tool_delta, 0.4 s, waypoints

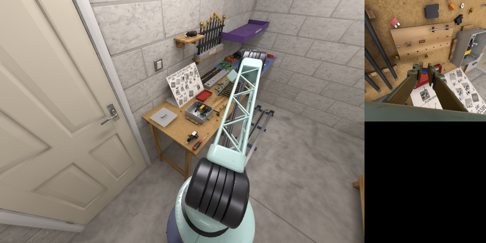R 355 751 1080, -57 82 -5, -67 -50 -55, 17. Base. Head -51 47. Camera 1652, 0 73 68, 100 0 0

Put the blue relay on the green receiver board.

R515494489483485552483 B500500500
